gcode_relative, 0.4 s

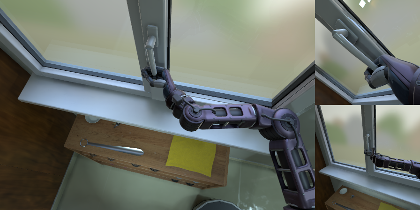R 613 -500 1497, 100 -5 -3, -5 -100 0, 0, tips 15 46 95, 16 50 103, 3 45 101, -10 48 101, -23 53 91. Camera 471 -182 2023, 13 -39 -91, -97 -23 -4

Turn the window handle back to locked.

G91 G1 X-30.0 Y23.7 Z-33.9 A0.3 B8.5 C4.4 S14.9
M100 (thumb) -5.1 -36.6 21.7
M100 (index) 0.4 19.9 10.8
M100 (middle) -0.1 9.2 5.7
M100 (ring) -1.1 5.5 1.9
M100 (little) -0.1 2.3 0.0
